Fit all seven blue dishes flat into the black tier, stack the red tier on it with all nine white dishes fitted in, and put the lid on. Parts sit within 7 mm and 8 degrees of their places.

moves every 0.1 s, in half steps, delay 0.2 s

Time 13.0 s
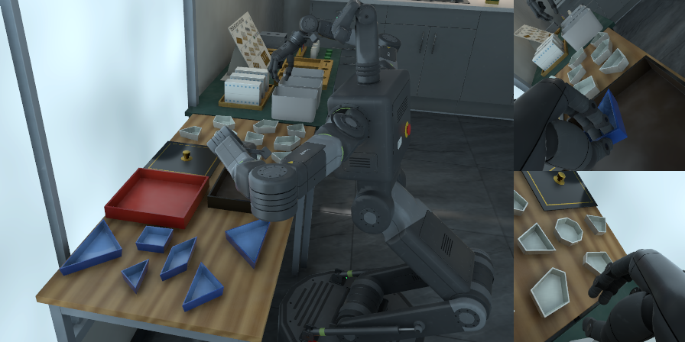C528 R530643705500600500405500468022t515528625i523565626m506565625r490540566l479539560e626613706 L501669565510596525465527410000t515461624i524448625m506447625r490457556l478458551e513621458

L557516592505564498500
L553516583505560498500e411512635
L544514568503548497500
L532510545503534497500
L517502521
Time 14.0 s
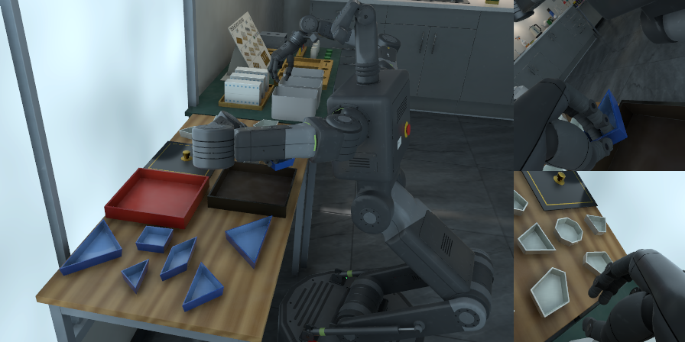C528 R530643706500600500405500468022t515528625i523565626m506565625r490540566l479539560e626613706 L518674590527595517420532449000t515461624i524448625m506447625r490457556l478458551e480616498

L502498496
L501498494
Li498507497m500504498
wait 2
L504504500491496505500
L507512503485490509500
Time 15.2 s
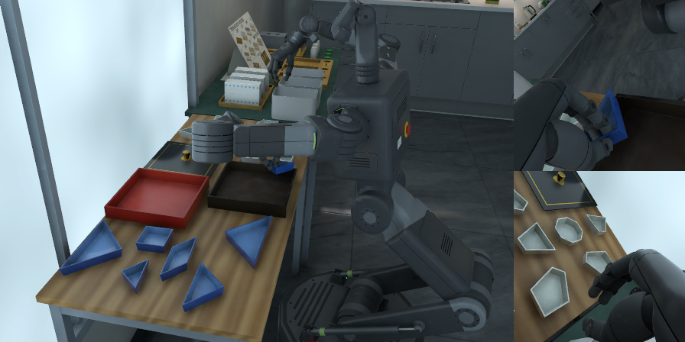C528 R530643706500600500405500468022t515528625i523565626m506565625r490540566l479539560e626613706 L519679591523597511422525442000t515461624i523449625m506447625r490457556l478458551e479615501

L501520498
L501516498
L501510498
hold
hold
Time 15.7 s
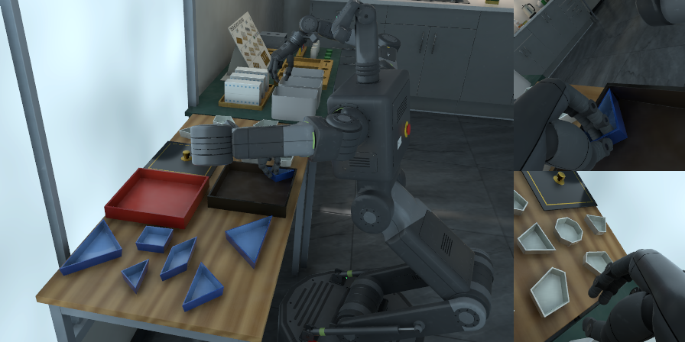C528 R530643706500600500405500468022t515528625i523565626m506565625r490540566l479539560e626613706 L519685590523597511422525442000t515461624i523449625m506447625r490457556l478458551e479617502

hold
hold
Lt501492497i499505498m500503499
Lt500497499i500502499m500501499
L501496498t500501500i500499500m500499500
L501494498t500501500i500499500m500499500
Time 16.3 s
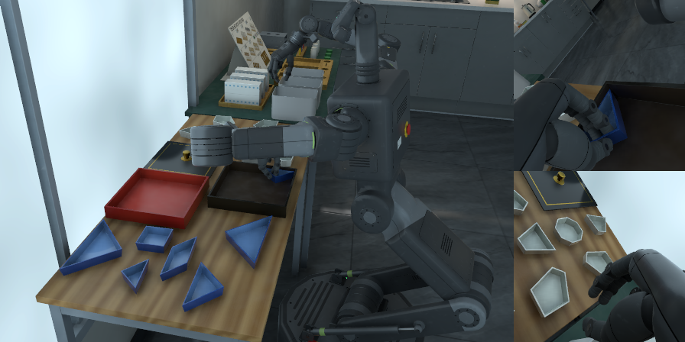C528 R530643706500600500405500468022t515528625i523565626m506565625r490540566l479539560e626613706 L518686590523597511422525442000t515462624i524449625m506447625r490457556l478458551e479618502

Lt500502500i500498500m500498500
L501492498t500502500i500498500m500498500
L501482498t500506500i500493500m500494500r500501501l500501501
L501466498t500508500i500489500m500491500r500501502
L501444498t500506500m500492500r500502506l501502505
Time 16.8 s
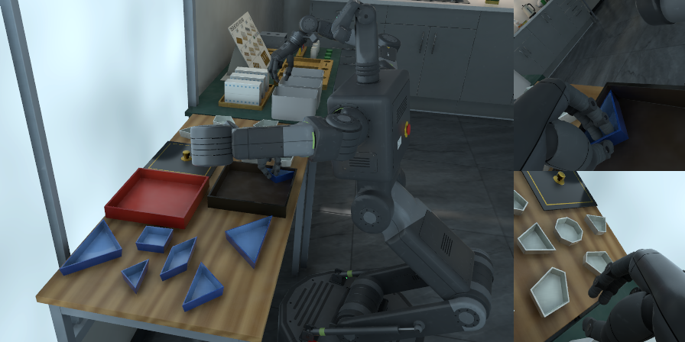C528 R530643706500600500405500468022t515528625i523565626m506565625r490540566l479539560e626613706 L519685590523597511422525442005t515465624i524446625m506444625r490457556l478458551e479618502

L501428498r500501504l501501504e508462488
L501418498r500501506l501502504
L502420496r500501505l501501503
L501432498r500501503
L501450498r500500502l500500502
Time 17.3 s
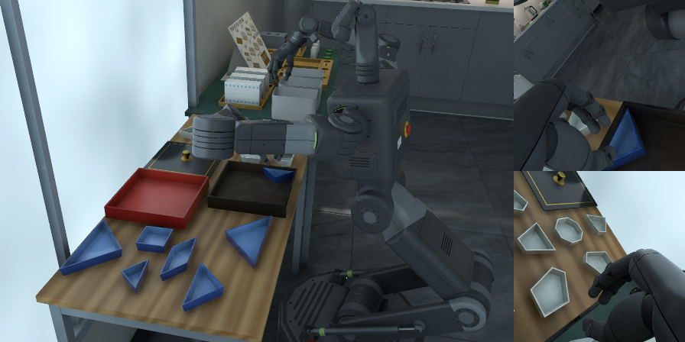C528 R530643706500600500405500468022t515528625i523565626m506565625r490540566l479539560e626613706 L518670591523597512422525442021t515471624i524435625m506435625r490459563l479461556e480611500

L501470498
hold
Ll500499501
hold
hold
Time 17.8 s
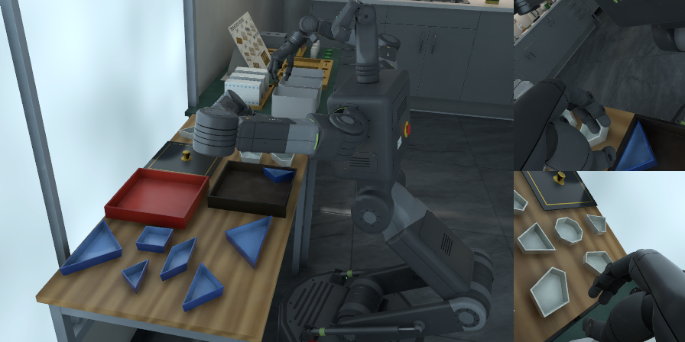C528 R530643706500600500405500468022t515528625i523565626m506565625r490540566l479539560e626613706 L519662591523597511422525442022t515472624i524435625m506435625r490460566l478461559e481607498

B499502501
B498509504
B495520507
B492531511
B489540516
B487548519
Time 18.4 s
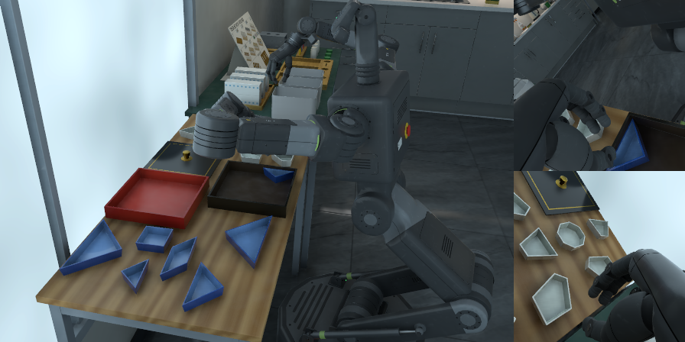C528 R527644700500600499406500467022t515528625i523565626m506565625r490540566l479539560e624613703 L517662585523597511423525441022t515472624i524435625m506435625r490460566l478461559e481608493

B485556521
B483561523
B482565526
B481568527
B481570527
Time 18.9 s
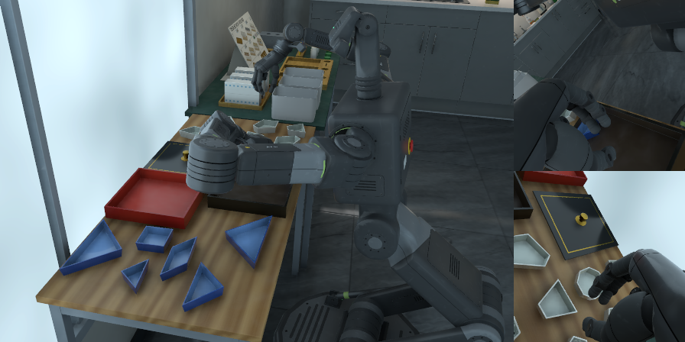C528 R513643666500600500408500460022t515528625i523565626m506565625r490540566l479539560e610613678 L511662550522597513427525436022t515472624i524435625m506435625r490460566l478461559e482608459

B481568526
B482564525
B483561524
B485554521
B487547518
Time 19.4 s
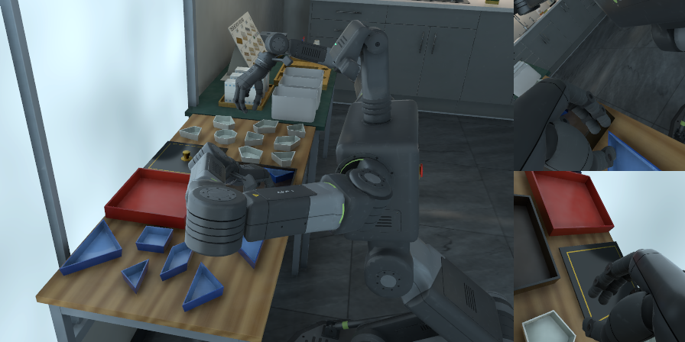C528 R498643622500600500412500452022t515528625i523565626m506565625r490540566l479539560e594613643 L508662507520597516434525429022t515472624i524435625m506435625r490460566l478461559e487608414

B490538515
B493529512
B495518507
B498508503
hold
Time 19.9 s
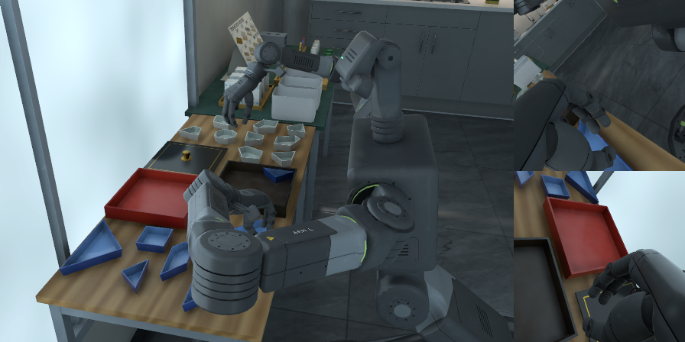C528 R491643595500600500415500447022t515528625i523565626m506565625r490540566l479539560e585613620 L508662481519597517438526426022t515472624i524435625m506435625r490460566l478461559e493608384

hold
hold
hold
hold
R489498482 L492492483499490502500
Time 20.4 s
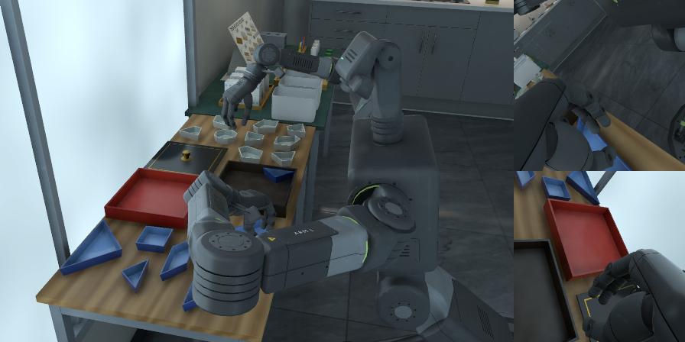C528 R491644595500600500415500447022t515528625i523565626m506565625r490540566l479539560e585613618 L508662480519597516438525426022t515472624i524435625m506435625r490460566l478461559e494608382

R472500465499500502500 L480488471499476502500
R450506440498500504500 L467480452497460503500
R436512423498500505500 L456478436497448503500
R428518413498500505500 L449474429494440504500e586492420
R426522412498500505500 L446476425494438504500
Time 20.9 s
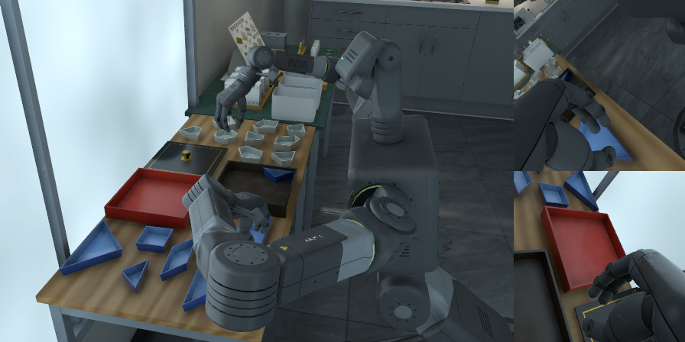C528 R485644588499600499416498447022t515528625i523565626m506565625r490540566l479539560e580611618 L503659474515597518452523416022t515472624i524435625m506435625r490460566l478461559e499607375

R423522413497500507500e418472478 L445476427492438503500
R421526412e417472474 L443478426492436503500
R421526412497500507500e414474468 L443480426490436502500
R424530411497500507500 L443482426491436500500
R423530413497502507500 L443482426491436500500
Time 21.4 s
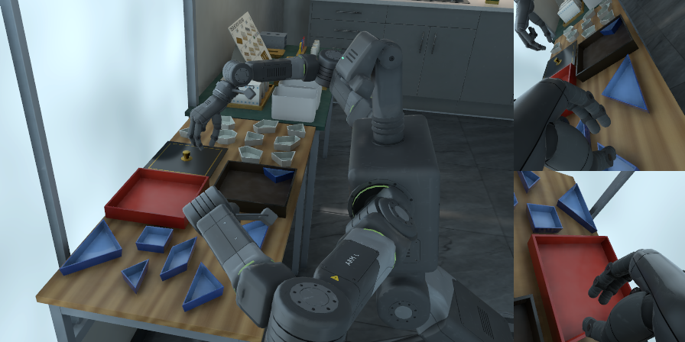C528 R466650567495600497416494446022t515528625i523565626m506565625r490540566l479539560e562605614 L489654457503598518499518402022t515472624i524435625m506435625r490460566l478461559e519608358

R425532414497502507500 L445486427491436500500
R425534414 L445488427490436498500
R425536414497500507500e411500440 L443492428490436498500
R424538415497500507500 L441492427491434496500
R423540417497500507500 L443496428493434497500
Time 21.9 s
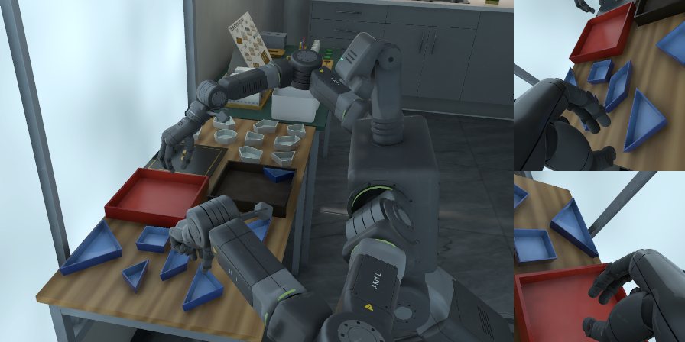C528 R448658546491599494416490447022t515528625i523565626m506565625r490540566l479539560e541603604 L476652440497599511549511413022t515472624i524435625m506435625r490460566l478461559e532616351

R425540418497500507500 L443496428493436497500
R426542416497500507500e426528425 L444498431494436495500
R427544419497502507500e428528417 L444500431494438495500
R427546419498502505500 L446502434494442495500
R430546422498502505500 L456502447494452495500
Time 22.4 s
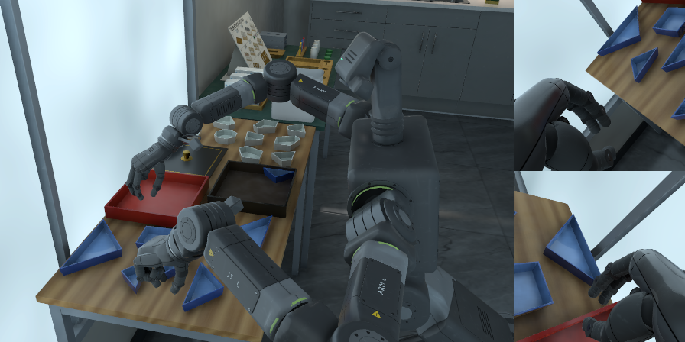C528 R430668526487599492417484447022t515528625i523565626m506565625r490540566l479539560e521607588 L461651422497600504586504450022t515472624i524435625m506435625r490460566l478461559e535618349

R433544426497500507500 L469502462495464496500
R446538440 L483498479496478498500
R460528458
R479514479 L502496501
hold
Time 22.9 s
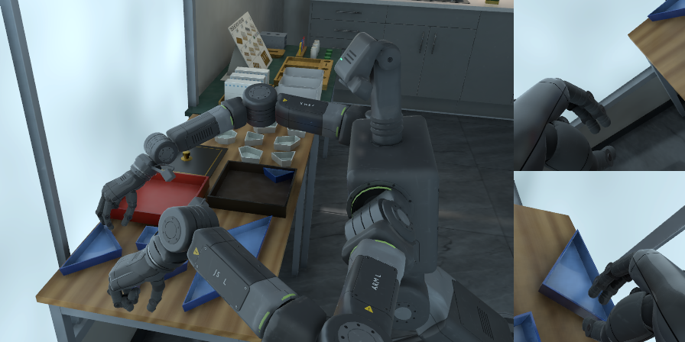C528 R415679508484598490417481447022t515528625i523565626m506565625r490540566l479539560e508618568 L453652412500600500598500479022t515472624i524435625m506435625r490460566l478461559e532616351

hold
R502498501499500502500
hold
R502498501
hold
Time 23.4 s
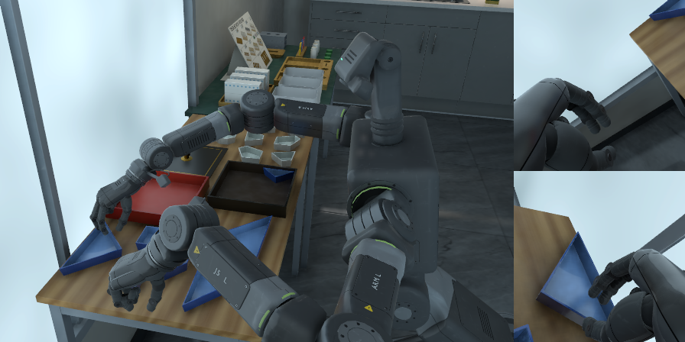C528 R412680506483598489417480448022t515528625i523565626m506565625r490540566l479539560e506621564 L453652412500600500598500479022t515472624i524435625m506435625r490460566l478461559e532616351

hold
R503494503 L504496506
R505492504
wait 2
R502498501
hold
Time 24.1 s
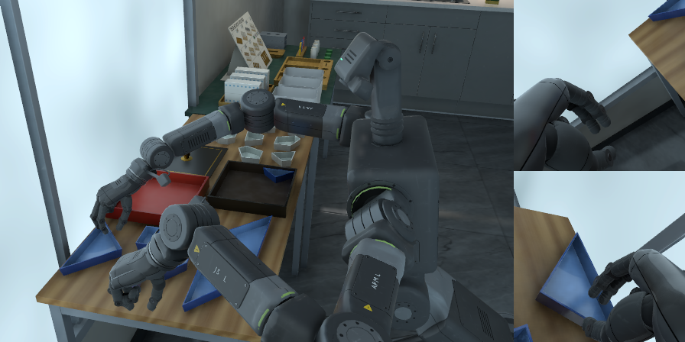C528 R413679507483598489417480448022t515528625i523565626m506565625r490540566l479539560e506621564 L453652412500600500598500479022t515472624i524435625m506435625r490460566l478461559e532616351

R502502501t500505500i500496500m500496500
R504514502t500506500i500495500m500495500 L504496502
R504524502t500506500i500494500m500495500e498512495
R504530502t500505500i500494500m500495500e497514492
R502526501t500505500i500494500m500495500
R502522501t500505500i500494500m500495500
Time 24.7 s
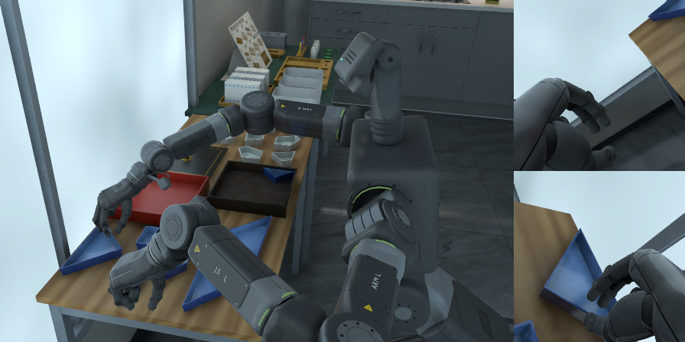C528 R413683507483598489417480448011t515534625i523560626m506560625r490540566l479539560e506622564 L453652412500600500598500479022t515472624i524435625m506435625r490460566l478461559e532616351

R504514502t500505500i500494500m500495500
Rt500506500m500495500
R501500503t501509497i499495498m500496498r500500499l500500499
Rt502521490i497489494m499491494r500500497l500500497
Rt504532482i496483491m499486490
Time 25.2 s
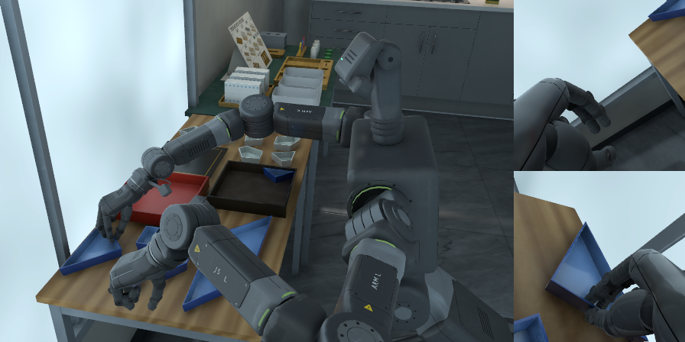C528 R413687507483598489417480448000t515539626i524554627m506554626r490540566l479539560e506624563 L453652412500600500598500479022t515472624i524435625m506435625r490460566l478461559e532616351

Rr500500497l501501497
Rt504532483m501486492r500500497l501501498
Rr500500497l501501498
Ri491485493r500500497l500500498
R504492502r500500497l500500498
R505474502
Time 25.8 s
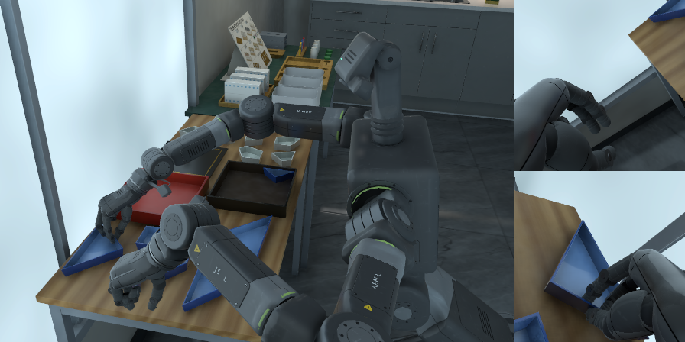C528 R412687507483598490417480448000t515540624i528551625m501552624r490540561l479540555e506625563 L453652412500600500598500479022t515472624i524435625m506435625r490460566l478461559e532616351

R507448503499498502500i491484492m504486492r500501498l500501498
R510416507499496502500
R517402510497492501500e512454527
R524404520497486501500i494482491r499501499l500501499e517458536
R538422528497478501500e522476547
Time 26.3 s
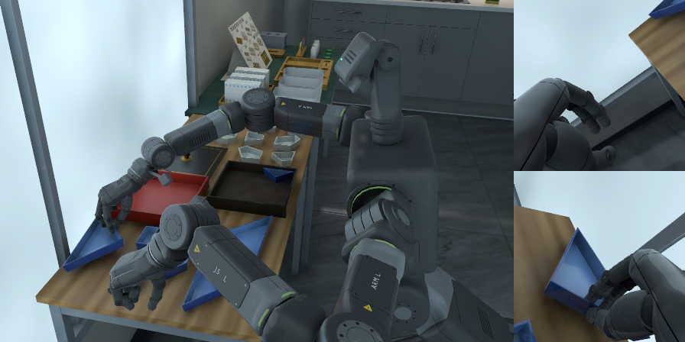C528 R414677507482598489418479446000t515541624i525552625m503553625r491541558l479541552e507620565 L453652412500600500598500479022t515472624i524435625m506435625r490460566l478461559e532616351

R559450544497468503500e535510573
R577470559497458503500r500501499e546532587
R590488569496450505500e554548590
R594492573494444504500e553550577
R597496572492442503500e554548566
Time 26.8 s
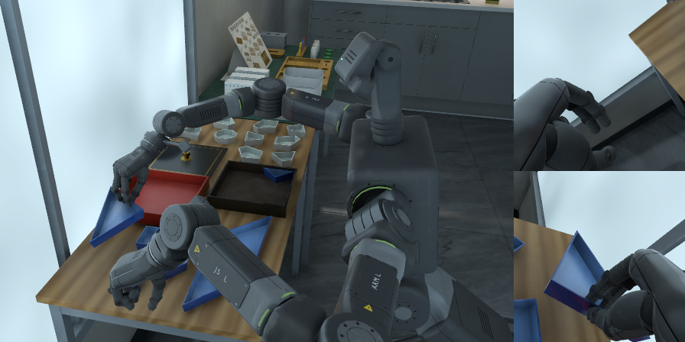C528 R425664516484597483433477429000t515541624i524552625m503553625r490542556l478542551e514617580 L453652412500600500598500479022t515472624i524435625m506435625r490460566l478461559e532616351

R596498574493442501500
R596502574493444501500
R596506574493444501500
R597510572492444499500t504531484i495480490r500501499
R597512572492442499500e531518525
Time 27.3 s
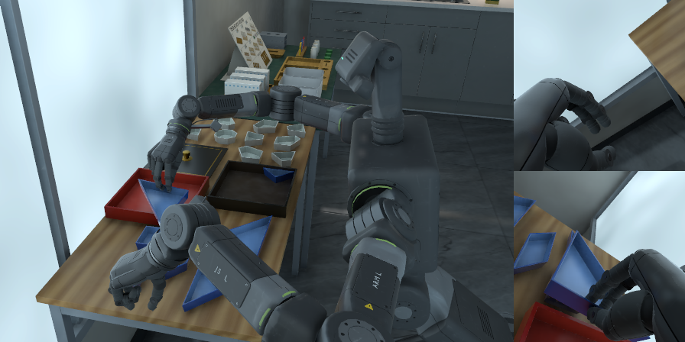C528 R448663533491596473471471409000t515541624i524552625m503553625r490542556l478542551e527627595 L453652412500600500598500479022t515472624i524435625m506435625r490460566l478461559e532615351

R597514572492442499500e526512520
R594518573493444497500i497481490e523510517
R595520571493444497500
R591522570494446495500
R590524567495446496500
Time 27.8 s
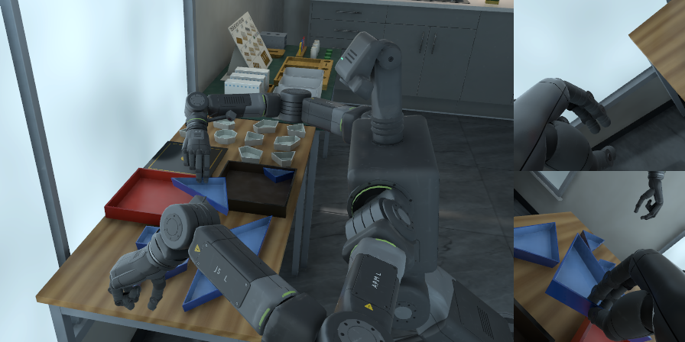C528 R470666549504594466514466407000t513541624i522553625m503553625r490543556l478542551e535631602 L453652412500600500598500479022t515472624i524435625m506435625r490460566l478461559e532616351

R583526564495450496500
R567524550495460496500
R548522535497472497500
R527514519499484497500
hold
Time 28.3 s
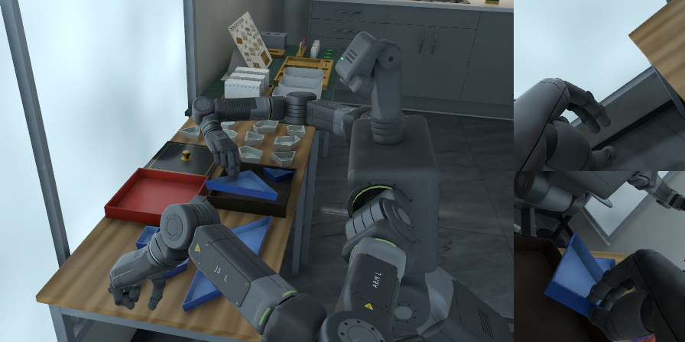C528 R489672563518592466546462420000t514541624i523552625m503554625r490543556l478542551e540634605 L453652412500600500598500479022t515472624i524435625m506435625r490460566l478461559e532616351

hold
hold
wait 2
R503498499
R503500499i496480490m501484491
hold
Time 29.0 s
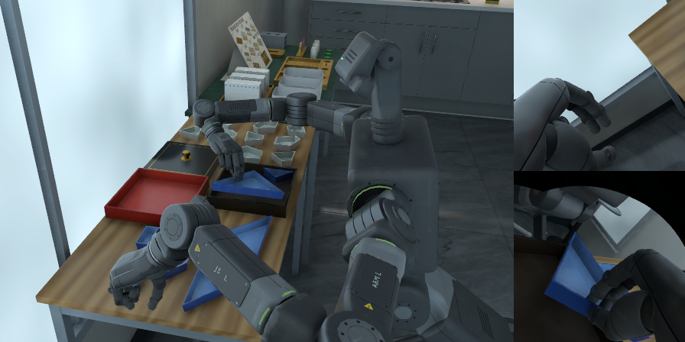C528 R491673565521592467550461422000t514541624i523552625m503554625r490543556l478542551e541635605 L453652412500600500598500479022t515472624i524435625m506435625r490460566l478461559e532616351

hold
Ri497481491m498487493
hold
R502500501499502497500e500494500
R505510504498510495500t507530485m499484491
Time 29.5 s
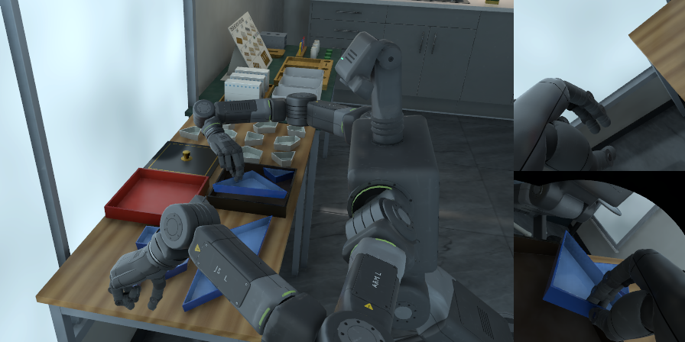C528 R491673564521592467550461422000t512541623i522552625m507554626r490543556l478542551e541635605 L453652412500600500598500479022t515472624i524435625m506435625r490460566l478461559e532616351

R507522508499516493500
R507532508t508530485m500482489 L502498501
R505534504t509530485m502481488
R502532501500502500500
R501530498i496481490m499484490
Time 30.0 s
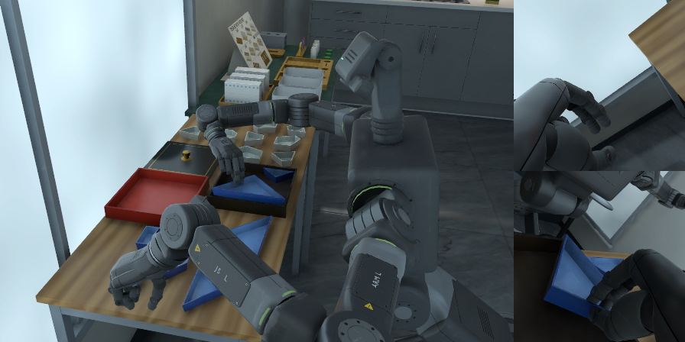C528 R492678565522591465543459419000t512541623i522552625m505554626r490543556l478542551e543636606 L453652412500600500598500479022t515472624i524435625m506435625r490460566l478461559e532616351

R503524499m498485492
R503520499
R502514501
R502508501m496488493
hold
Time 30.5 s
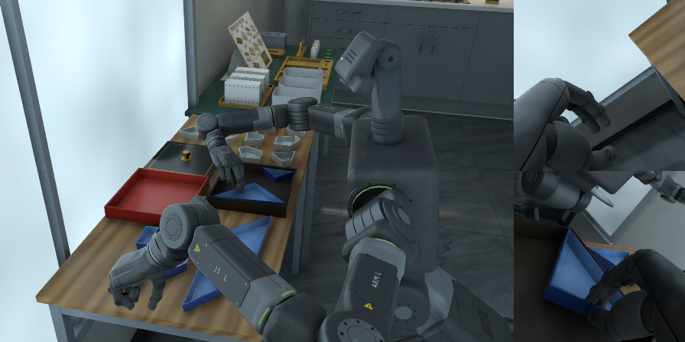C528 R492685565522591465542459419000t514541624i524551625m509554625r490543556l478542551e542639605 L453652412500600500598500479022t515472624i524435625m506435625r490460566l478461559e532616351

Rt507531485m497486492
Rm499484491
hold
hold
R503488499t508531484i495481490m498486491
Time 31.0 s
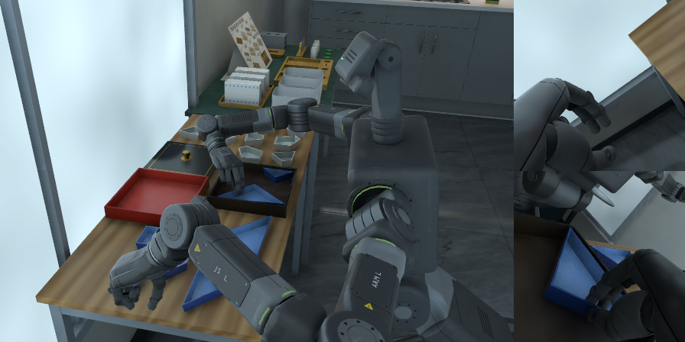C528 R492686565522591465542459419000t513541624i524551625m507554625r490543556l478542551e542640605 L453652412500600500598500479022t515472624i524435625m506435625r490460566l478461559e532616351

R503474499
R503460499
R502456501t509531484m501483489e500478504
R502456501
R502458501
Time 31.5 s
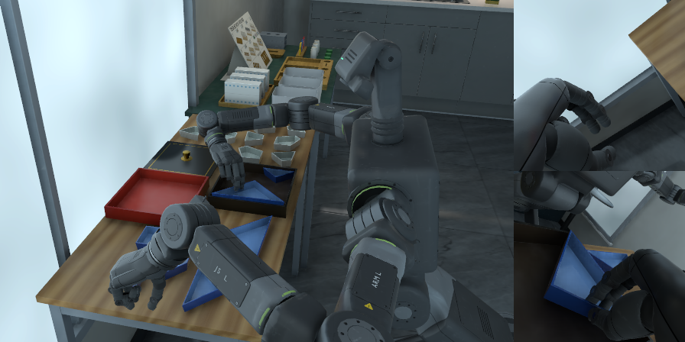C528 R492681565521591465542459419000t513541624i523552625m503554625r490543556l478542551e543639606 L453652412500600500598500479022t515472624i524435625m506435625r490460566l478461559e532616351

R502468501
R502482501
hold
hold
R503504499504502500500
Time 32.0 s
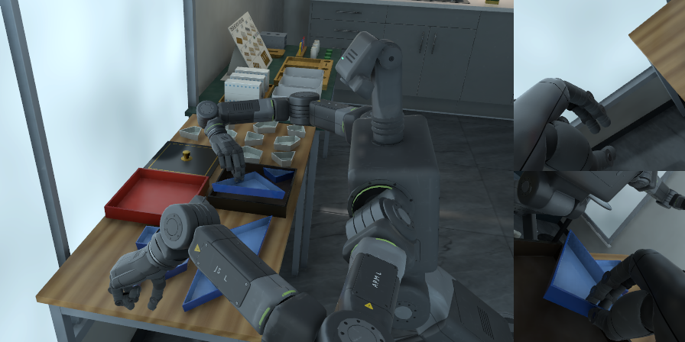C528 R492674565521591465542459419000t513541624i523552625m505554625r490543556l478542551e543635607 L453652412500600500598500479022t515472624i524435625m506435625r490460566l478461559e532615351

R503512499506504501500
R503524499506504501500
R502530501
R502532501t510531484m500483490
R502532501
